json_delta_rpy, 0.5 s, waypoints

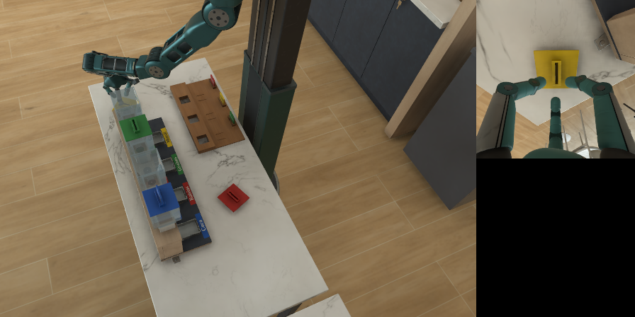R 412 -281 64, 0 0 -100, 93 36 0, 38, tips 0 -27 152, 24 14 152, -24 14 153. Base. Camera 481 933 1347, -27 -49 -83, -92 40 6

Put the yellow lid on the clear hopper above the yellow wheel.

{"arm": {"position": {"x": 2.2, "y": 0.9, "z": -35.4}, "rotation": {"roll": -0.2, "pitch": -0.5, "yaw": 0.5}, "thumb": {"thumb_x": 0.0, "thumb_y": 0.5, "thumb_z": 0.2}, "index": {"index_x": -0.3, "index_y": 0.2, "index_z": 0.7}, "middle": {"middle_x": -0.1, "middle_y": -0.4, "middle_z": 0.0}}, "base": {"forward": -0.3, "left": 0.0, "turn_left": 0.0}}
